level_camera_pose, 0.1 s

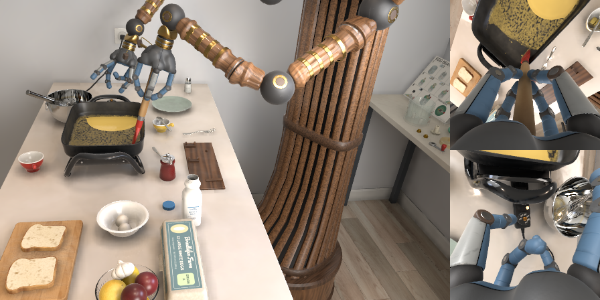R -448 706 1770, -27 88 -38, -81 0 58, 55, tips 0 -37 179, 141 0 160, 0 38 178, 26 0 113. L -231 560 1361, -29 96 -6, -10 4 99, 20, tips 0 20 178, 21 1 179, 0 -20 178, -19 0 178. Base. Camera 844, 4 49 87, 100 -8 0
R388677692473588462419500558055t500500500i500500500m500500500r500500500 L442640590471596494490504599020t500500500i500500500m500500500r500500500 B500500500

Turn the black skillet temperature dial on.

R388676692473588462419500558055i499500500 L442640591470595494490503599005t498487493i478500488m500521488r523500486
